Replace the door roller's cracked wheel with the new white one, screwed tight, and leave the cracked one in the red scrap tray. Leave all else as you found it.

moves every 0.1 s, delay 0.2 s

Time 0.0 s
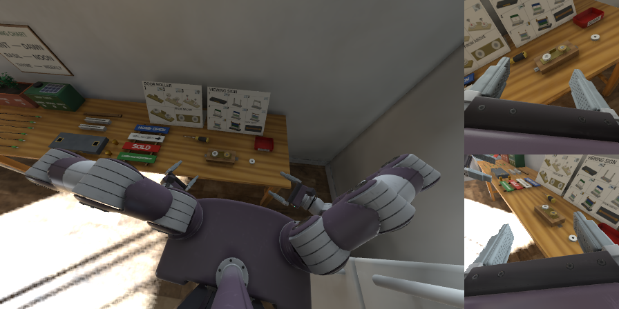C558 R550662315424517562559480578094e617590291 L449663331541537584572543446094e398580290

hold
L499500500500500501500
L494503500500501505500
R500499499 L486509500499503512500
R500499499 L476514501498504520500
L464519501497506527500e504486503
L449523501494507534500e505482505
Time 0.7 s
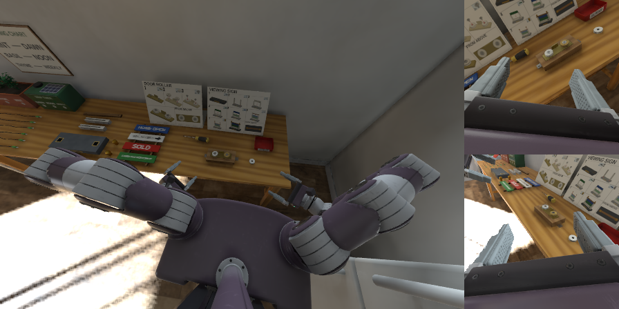C558 R550662315424517562559480578094e617590291 L445666331538543582565551443094e399577291

L436524501488507539500e510477509
L430520501483505538500e516473514
L434512501480500532500e520473518
L444504500478494524500e524474520
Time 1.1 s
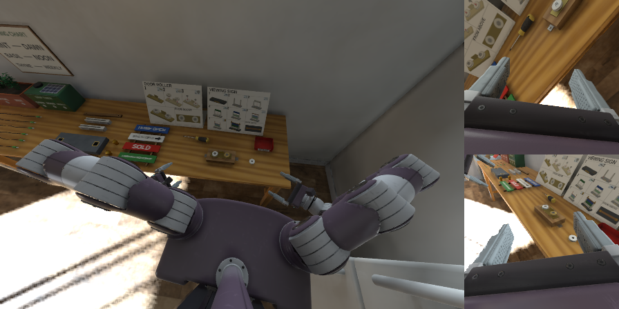C558 R550663315424517562559480578094e617590292 L421677332518567572525568431094e402569294

L458498500478488516500e527476521
L473493499480483509500e530478521
L486488498483479504500e532478517
L496481498485477500500e534476511
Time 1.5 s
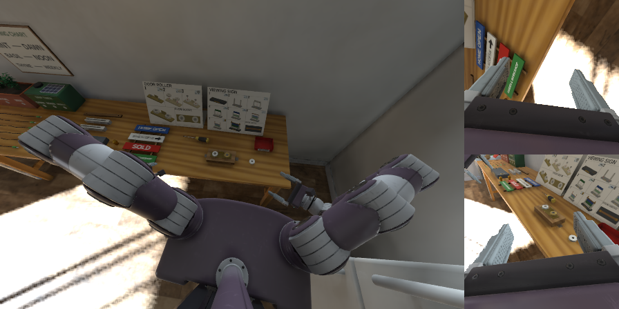C558 R550663315424517562559480578094e617590291 L399679332488587547515549414094e413559302

L506475500488477496500e535474505
L517470505493477491500e534474499
L530468513497479487500
L542467521501482483500
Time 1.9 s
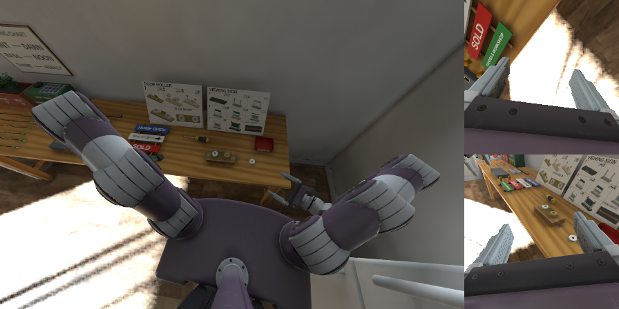C559 R550663314424517562559480578094e617590291 L398670332478595523544531416094e427548305

L551465528506485480500
L557461535510488477500
L559458537512492476500
L558456538514495477500
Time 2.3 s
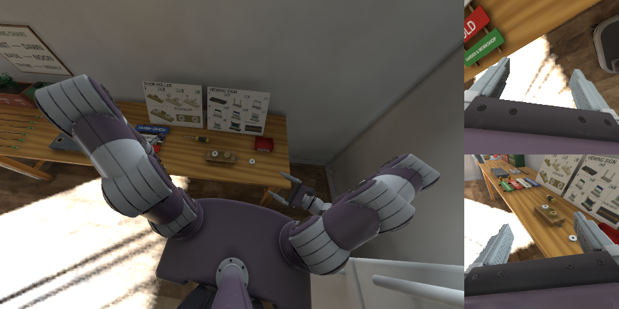C559 R550663314424517562559480578094e617590291 L417656342496597523571519432094e441539299

L553456535514496478500
L546457530514498480500
L538460524513500483500
L530465519511500486500
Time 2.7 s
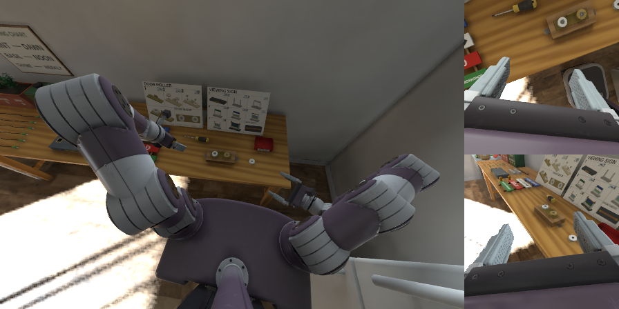C558 R550663315424517562559480578094e617590291 L440637358523588541580507441094e449535292

L522474513508500489500
L513485506505501493500
L505493502
L500498500
